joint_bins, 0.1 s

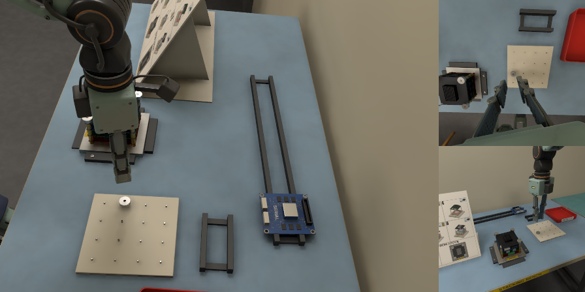R joints 21 13 19 104 -4 63 -18, 467 -39 121, 1 0 -100, 29 -96 0, 28. Torso joints 225. Base. Camera 585 -499 675, 6 68 -73, 100 1 9

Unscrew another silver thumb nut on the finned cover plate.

122 127 124 128 129 130 165 54 128 128 128 128
